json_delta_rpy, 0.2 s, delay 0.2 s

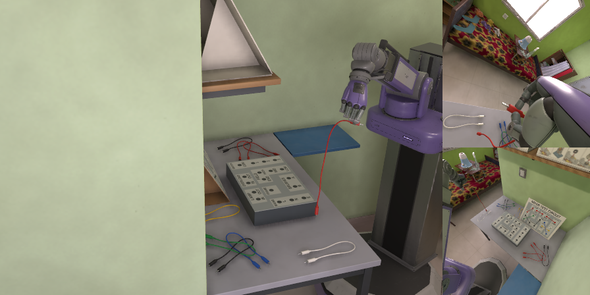R 610 186 1256, 11 -12 -99, 76 65 1, 0, tips 17 37 104, 19 56 103, 7 32 70, -8 29 64, -17 31 57. Base. Camera 1789 1082 1928, -53 -71 -47, -80 60 0

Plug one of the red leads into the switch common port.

{"arm": {"position": {"x": 3.8, "y": -52.4, "z": 4.5}, "rotation": {"roll": 0.3, "pitch": 0.0, "yaw": -6.1}}}
